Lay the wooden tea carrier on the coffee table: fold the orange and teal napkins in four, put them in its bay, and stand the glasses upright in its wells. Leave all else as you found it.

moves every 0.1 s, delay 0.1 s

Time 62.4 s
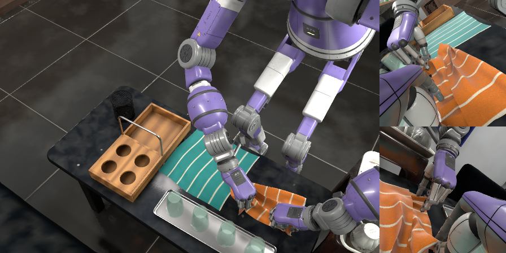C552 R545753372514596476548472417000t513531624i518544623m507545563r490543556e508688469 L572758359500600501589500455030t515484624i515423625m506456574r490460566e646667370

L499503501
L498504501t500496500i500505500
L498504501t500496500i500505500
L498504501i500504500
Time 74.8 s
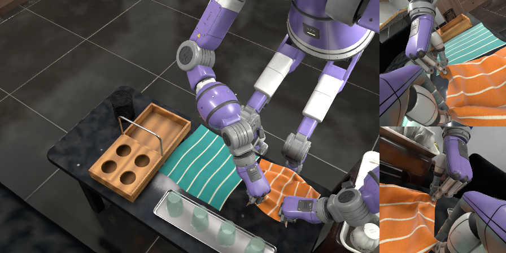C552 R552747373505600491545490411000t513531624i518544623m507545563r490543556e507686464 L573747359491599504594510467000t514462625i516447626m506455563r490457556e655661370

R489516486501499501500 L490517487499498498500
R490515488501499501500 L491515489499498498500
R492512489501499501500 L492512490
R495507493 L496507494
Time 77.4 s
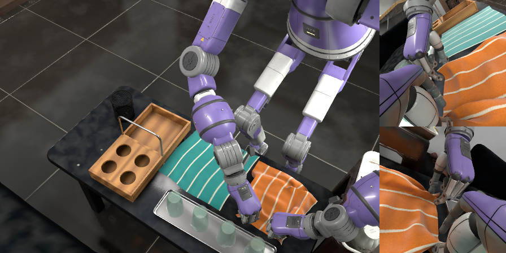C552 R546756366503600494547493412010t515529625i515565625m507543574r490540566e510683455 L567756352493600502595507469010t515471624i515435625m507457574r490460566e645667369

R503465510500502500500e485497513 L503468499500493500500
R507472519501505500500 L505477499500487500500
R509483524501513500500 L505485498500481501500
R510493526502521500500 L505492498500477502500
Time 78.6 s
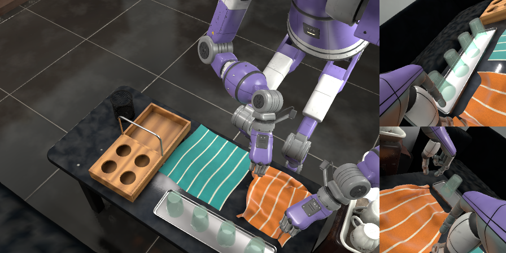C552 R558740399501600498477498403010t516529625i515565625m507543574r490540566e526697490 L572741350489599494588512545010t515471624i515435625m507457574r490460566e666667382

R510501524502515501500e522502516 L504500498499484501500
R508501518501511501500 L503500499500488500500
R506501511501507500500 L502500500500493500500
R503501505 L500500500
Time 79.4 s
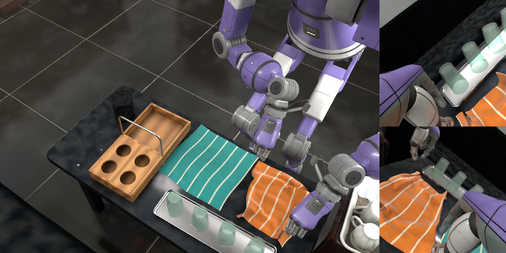C552 R563740411500600500453500412010t516529625i515565625m507543574r490540566e537699499 L574740349490599491574514566010t515471624i515435625m507457574r490460566e666674392

R496520500t500507499i501495499m500500499r500500499 L493519498503495497500t500495499i501506499m500500499r500500499
R497520501t500502500i500498500m499500500r501500500 L493520499503495497500t500499500i500502500m499500500r500501500
R498516501500500501500t500503499i500497499r500500499 L494516499502497497500t500498500i500503500r500500499
R499509500t501508498i501493498m500500499r500500498 L497508499501498498500t500493499i501507498m500500498r500500498
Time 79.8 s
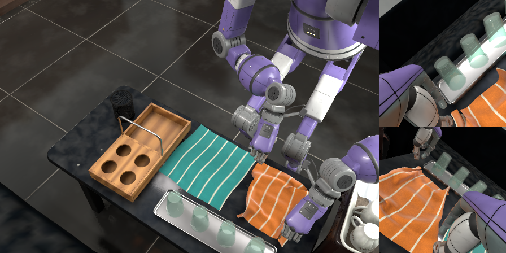C552 R562747411500600500453500412004t515534624i516562625m506543573r490540566e536698500 L572747349494600494570509571006t515468624i516439625m506457574r490460566e661680393

R500503500500500500500t500501500i500500501m500500501r499500500 Lt500501500i500501500m500500501r500499500
Rt500504499i500497499m500500499r500500499 Lt500496499i500504499m500500499r500500499
Rt499494501i499503501m500500501r500500502 L500500501t500503501i499495501m500500501r500500501
R500501500 L500502501t500501501
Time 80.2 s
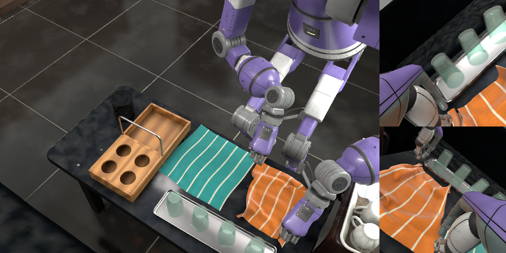C552 R562749411500600500453500412000t515537623i516559625m506543574r490540565e536698500 L572749349496600495569507572002t515467623i516442625m506457574r490459565e659681393

R500508500 L500509500m500500501r500500501
R500515500 L500516500500501500500
R500516500 L500516500
R500513500 L500513500
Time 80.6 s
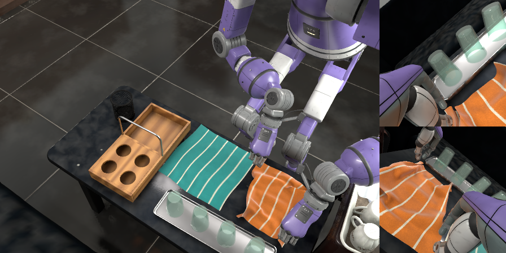C552 R562752411500600500453500412005t515532624i515561625m506543574r490540566e537698500 L572753349496600495569507572005t515468624i515439625m506456574r490460566e657682394

R500510500 L500511500501500501500
R500509500 L500510500
R500507500 L500507500500500500500
R500505500 L500504500
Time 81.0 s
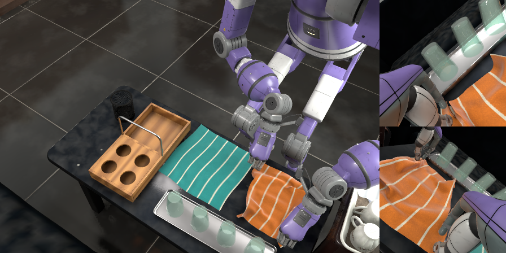C552 R562757411500600500453500412005t515532624i515561625m506543574r490540566e537699499 L572758349495600496569507572005t515468624i515439625m506456574r490460566e656684395

R500503500 L500504500
R500503500
hold
L501503500
Rt502501501
hold
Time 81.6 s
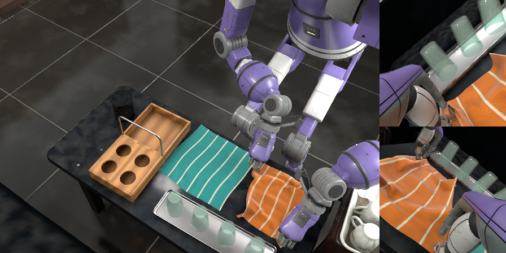C552 R562758411500600500453500412005t514532624i515561625m506543574r490540566e538699499 L571758349495600495570507572005t515468624i515439625m506456574r490460566e655684395

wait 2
R499504501 L501503499
R499504502t503500500 L504503496
R500503504 L508503492
R500503505 L511503490
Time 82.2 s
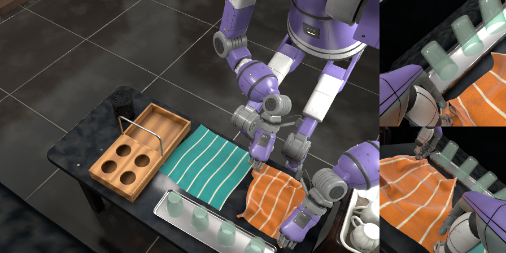C552 R562758412500600500453500412004t515533625i515561625m506543574r490540566e537699499 L572758348495600495569507572005t516467624i515439625m506456574r490460566e656684395

R500502506 L512503489
R500502506 L511503490t498502500
R500503506t500496500 L511503490
R501503506 L511503490t497503501
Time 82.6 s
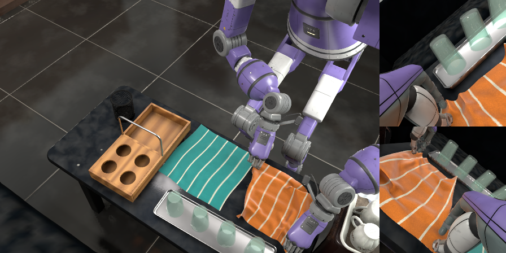C552 R562758413500600500453500412002t517535624i515561625m506543574r490540566e537698501 L576758344495600495569507572003t517465624i515439625m506456574r490460566e657681393

R501503505501500500500t498495501 L510503491t497504501
R500503505t498496501 L509503493t496504501
R500503504t498501500i500498499r500500499 L508503495t496504501
Rt499506498i501493498m500500498r500500497 L505503497t496505501
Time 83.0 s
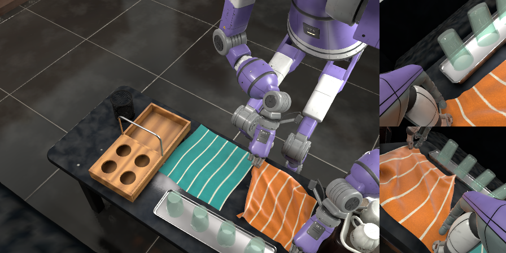C552 R562758415500600500453500412004t516533624i515561625m506543574r490540566e537698503 L580758340495600495569507572003t516466624i515439625m506456574r490460566e659679391

R500503502t499508498i501491498m500500497
Rt500508498i501491498m500500497r500500497
Ri501495498m500500497r500500497 Lt496505501
Rt500503499i500497499m500500497
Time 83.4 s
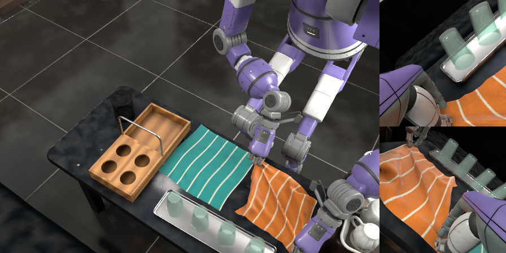C552 R562759415500600500453500412000t516538623i516555624m506543571r490540563e537698503 L580758340495600495569507572004t516467624i515439625m506456574r490460566e659679390

R499499501t500501500i500499500m500500497r500500497 L502500500
R499486501t500499501i500501501m500500497 L501485502
R499471498i500502501r500501498 L500470506
R495465488t500498501m500501500r500501500 L504466519499498497500t502499500
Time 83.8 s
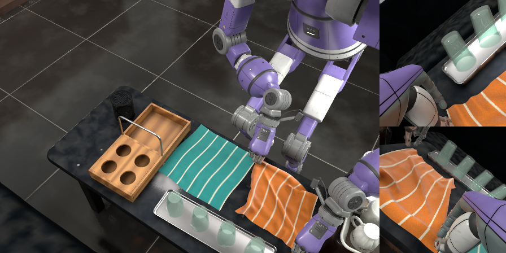C552 R562755416500600500453500412000t516538623i517555624m506544567r490540560e537698503 L580754340495600495569507572009t512471625i515439625m506456574r490460566e661678390

R490468476499500500500t500494501i499506501m500500504r500499506e495503481 L510471532498496494500t503497499
R485479465498500501500r500499506e493504471 L515482542497495492500
R486490469r500499505 L514492536497495494500
R493498485m500500502 L507498517498497497500
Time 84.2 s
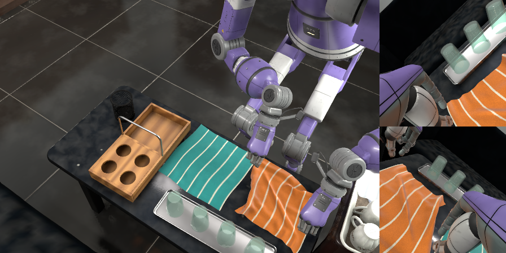C552 R557743404499600498453498412004t515533624i516560625m507544571r490540565e535699497 L585743354504600492566504575006t515468624i515439625m506456574r490460566e669675396

Rm500500502r500500501 L502500504
R500500500m500500502
R499500499m500500502 L501500501
R492497482499500500500 L507496519499497497500
R483494460498500501500 L515492543497494493500
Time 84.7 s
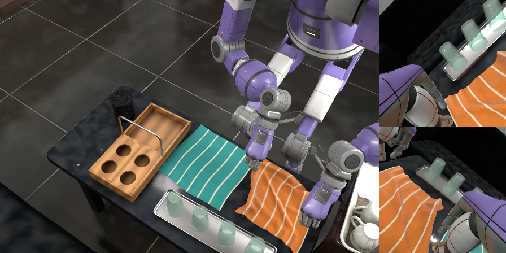C552 R556743402499600499453498412005t516532624i516561625m507544573r490540566e535699493 L587743357505599491564504576006t515468624i515439625m506456574r490460566e670675399

R480492452498500501500 L518492547497494492500
R481493455498500501500e493496462 L516494539497495493500
R483495462498500501500e492495468 L512496529498496494500
R486496469498500501500 L508498522499497495500
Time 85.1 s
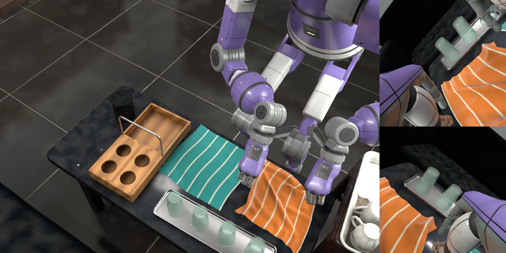C552 R548740384498600496453496412005t516532624i516561625m507544574r490540566e533699479 L594740373515598487558501581006t515468624i515439625m506456574r490460566e674677411

R490497477 L505499512
R492498482
R495499489499500500500
hold
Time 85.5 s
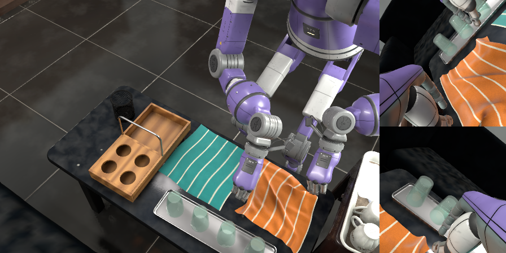C552 R543739373497600495453494412005t516532624i516561625m507544574r490540566e532697470 L596739379520597487556500583006t515468624i515439625m506456574r490460566e675678415

hold
hold
R500506501500506500500 L502506500e500499498
R500511500500512500500 L504511499e501499499
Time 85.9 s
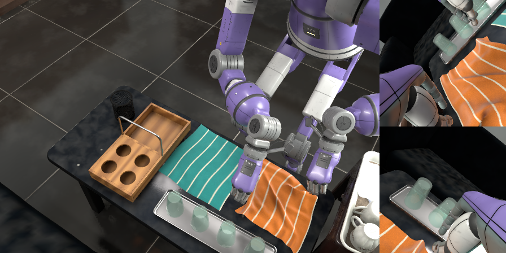C552 R542739372497600494452493412005t516532624i516561625m507544574r490540566e532697469 L596739379520597487556500583006t515468624i515439625m506456574r490460566e675678415

R501513500500514500500 L505513499e501499501
R501513500500514500500 L504513499e500500502
R501512500500513500500e508499492 L504513499499499500500e500500502
R501511500500512501500e501497490 L504512499e500500502
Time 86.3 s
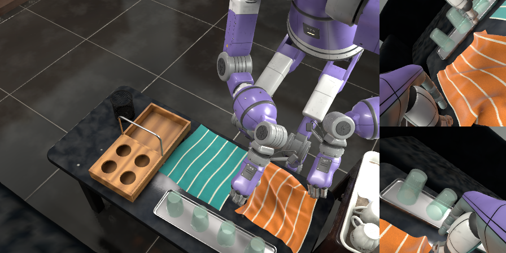C552 R543745372496600495435494424005t516532624i516561625m507544574r490540566e538697467 L598745379520597487556500583006t515468624i515439625m506456574r490460566e675677415

R500509500500510501500e499497491 L503509499e500500502
R500507500499507500500e501498494 L502507500
R500503500500504500500e500499497
R500501500 L501501500
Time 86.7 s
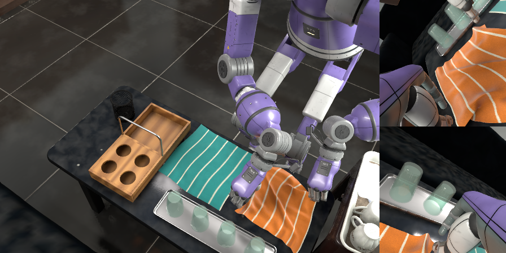C552 R543749373495600495426493433005t516532624i516561625m507544574r490540566e539696464 L599749379520597486556500583006t515468624i515439625m506456574r490460566e675678416

R500500500500500500500
hold
R500502500 L500501500
R500509500 L500509499
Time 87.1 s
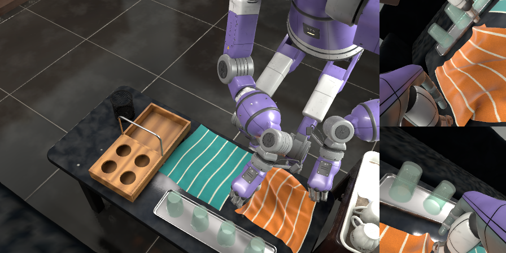C552 R543749372495600495426493433005t516532624i516561625m507544574r490540566e539696463 L600749379520597486556500583006t515468624i515439625m506456574r490460566e675678416

R499516500 L500517499
R499518500 L500517499
R500514499 L500513500501501500500
R500511499 L501510500
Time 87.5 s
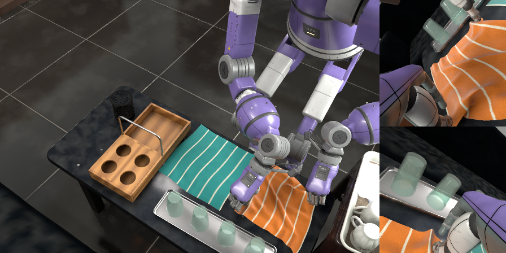C552 R542755372495600495426493433005t516532624i516561625m507544574r490540566e540696463 L600755378520597486556500583006t515468624i515439625m506456574r490460566e673679417

R500510500 L501510500
R500507500 L501507500
R500504500 L501504499
R500504500 L500503499t501495499i501505499m500500499r500500499
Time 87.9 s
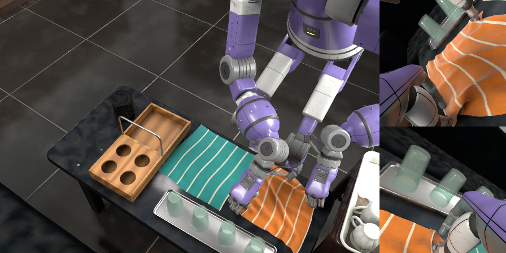C552 R542758372495600495426493433005t515532624i516561625m507544574r490540566e540696462 L600758378520597487556500583006t515468624i515439625m506456574r490460566e673680418

L500503499t501490497i501509497m500500497r500500497
L501503500t501488496i502511496
R499503501 L501503501t500492498i501508498m500500497r500500497
Lt500496499i500503499m500500497r500500497
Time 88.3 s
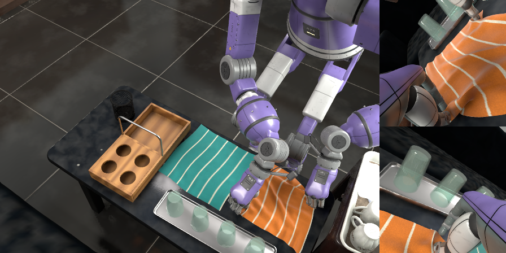C552 R543758372495600495426493433005t514532624i516561625m507544574r490540566e541696462 L600759378520597486556500583000t515461622i517446623m506456572r490459563e672680418

L501502501500500500500t500497499m500500497
Lt500498500i500502500m500500497r500500497
Lt500500501i500500501m500500497
R498503501t502500501 Lt500502501i500498501m500500497r500499498
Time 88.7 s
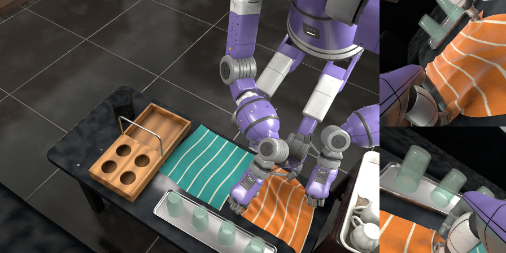C552 R543758372495600495426493433005t514532624i516561625m507544574r490540566e540696462 L600759378520597486556500583000t515461623i517446624m506456568r490459560e672680418

R493503500 L506503504m500500499r500499500
R487503500 L510503508t500502501m500500502r500500502
R484503501 L513503511t500502501i499499501m500500503r500500503
R484503501 L514503511i499499501m500500503r500501503
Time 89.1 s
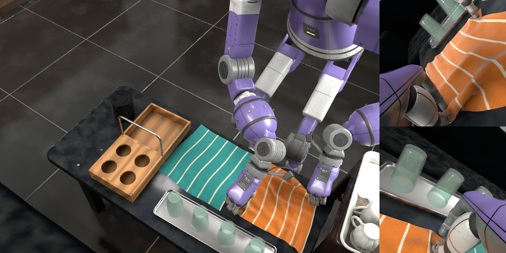C552 R539758372495600495426493433005t517532625i516561625m507544574r490540566e539696462 L602758380519597486556501583000t515462623i516443624m506456568r490459560e674679419

R484503500 L514503511t500502500m500500503r500500503
R485503500t498500500 L513503510t500501500i500502500
R488503501 L510503508m500500502r500500502
R490502501t497500499 L509503507
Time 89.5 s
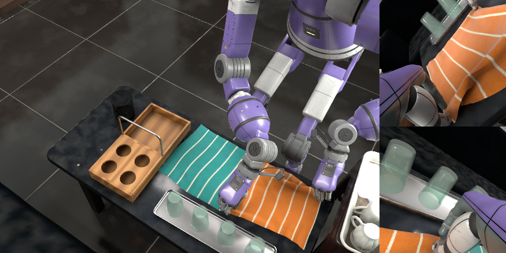C552 R534758372495600495426493433005t517533625i516561625m507544574r490540566e536695463 L607758384519597486556501583001t515464624i515440626m506456571r490459563e678676421

R493502501 Lt500503500i500500499m500500502r500501503
Rt497499499 Li500499499m500500502
R501500500500500500500 L500500500500500500500i500499499
Lm500500501
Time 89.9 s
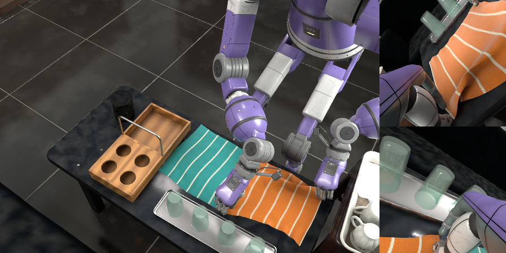C552 R532758372495600495426493433005t515532624i516561625m507544574r490540566e535695463 L608758385519597486556501583004t515467624i515439625m506456573r490460566e679675422

Rt498500500
Rt501500500
Rt501500501
L500501500t500501501
R499502500 L501503500
R498503500 L502504501
Rt501501500 L502504501501500499500
